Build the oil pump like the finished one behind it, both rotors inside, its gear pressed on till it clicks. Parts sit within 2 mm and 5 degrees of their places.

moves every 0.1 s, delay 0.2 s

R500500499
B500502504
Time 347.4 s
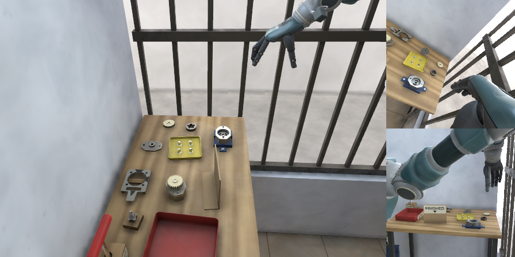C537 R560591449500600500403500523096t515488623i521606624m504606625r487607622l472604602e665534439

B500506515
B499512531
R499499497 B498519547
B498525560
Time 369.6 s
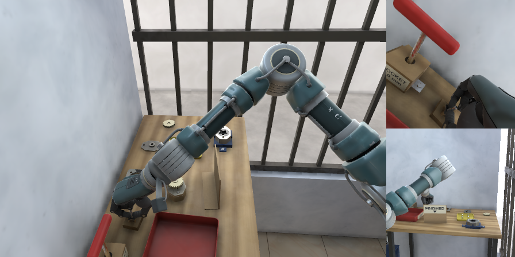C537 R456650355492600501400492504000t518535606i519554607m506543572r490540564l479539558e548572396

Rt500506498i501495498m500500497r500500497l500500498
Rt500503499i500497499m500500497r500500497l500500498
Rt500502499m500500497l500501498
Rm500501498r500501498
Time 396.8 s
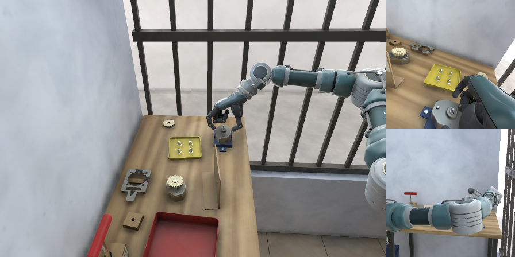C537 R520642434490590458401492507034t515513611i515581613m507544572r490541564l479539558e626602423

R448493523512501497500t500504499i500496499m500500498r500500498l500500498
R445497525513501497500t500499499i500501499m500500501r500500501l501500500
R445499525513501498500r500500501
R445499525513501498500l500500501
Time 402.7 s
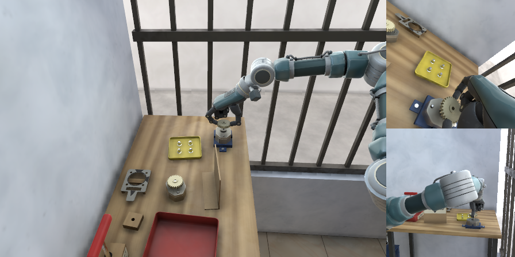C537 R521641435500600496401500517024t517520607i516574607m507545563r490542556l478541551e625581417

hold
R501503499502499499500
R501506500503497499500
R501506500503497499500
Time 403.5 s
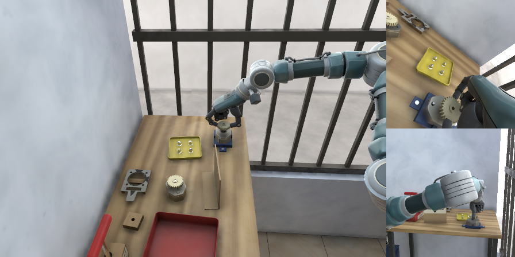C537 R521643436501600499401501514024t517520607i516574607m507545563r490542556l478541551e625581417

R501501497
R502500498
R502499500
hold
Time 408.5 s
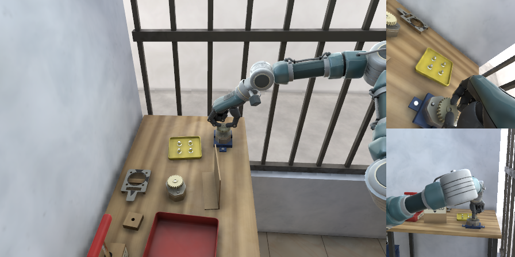C537 R521643436499600500401499514005t517532604i518561605m507543574r490540566l479539560e624580417

R500519499t501495504i499505504
Rt500495505i498506505
Rt500494506
Ri498507506
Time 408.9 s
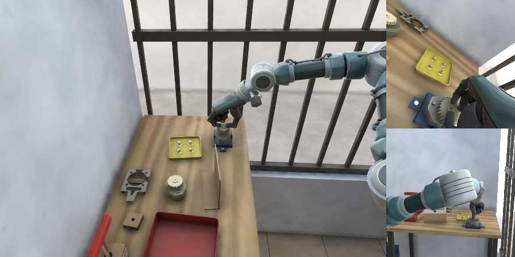C537 R521644436498600500401498515005t517533603i518562605m507543575r490540567l479539560e624581417

Rt501493507i498508507
Rt501492507
Ri498509507
R500514499t501491507i498510507
R500509499t500487507i497514507
R500502499t500480506i496522505
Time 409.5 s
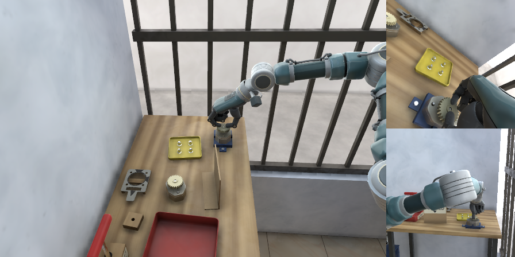C537 R521644436498600500401498515004t517532604i518561606m507543575r490540567l479539560e624581418

R502493498t499472504i496530503
R505479497t496469505i495534505
R508463497t498479504i499508503
R515455496t499502502i501492502
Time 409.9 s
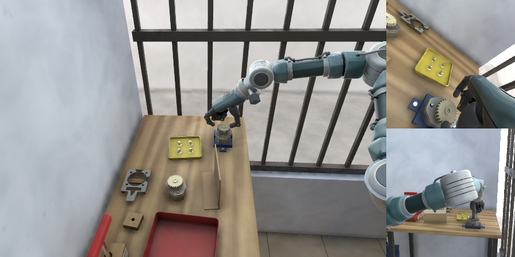C537 R521642436500600499401500514039t517511610i514587611m507543575r490540567l479539560e624581417

R521460495t500511500i502487500
R517476496t500511499i501492499
R507490498
hold
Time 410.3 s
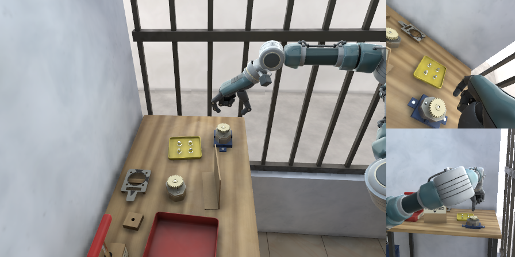C537 R527626435500600500401500514041t515508613i515584614m507543575r490540567l479539560e630578414

Rt500501500
hold
hold
hold
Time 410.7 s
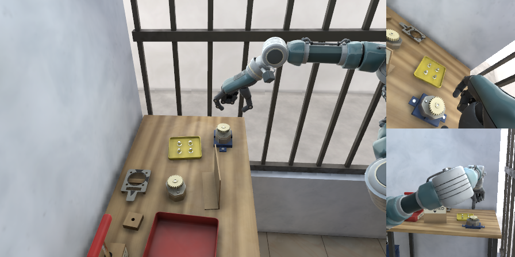C537 R528625435500600500401500514036t515511612i515582613m507543575r490540567l479539560e632578413

hold
hold
hold
hold
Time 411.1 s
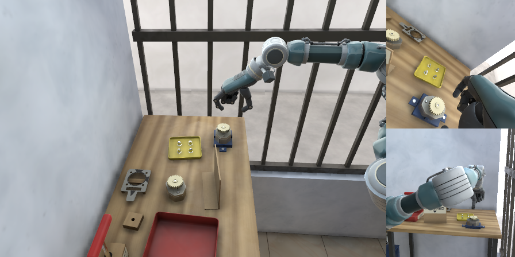C537 R528625435500600500401500514036t515512613i515582613m507543575r490540567l479539560e632578413

hold
hold
hold
hold
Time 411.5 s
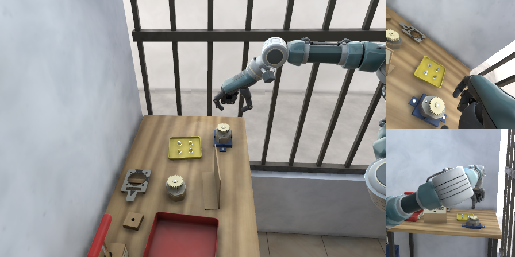C537 R528625435500600500401500514036t515512613i515582613m507543575r490540567l479539560e632578413

done
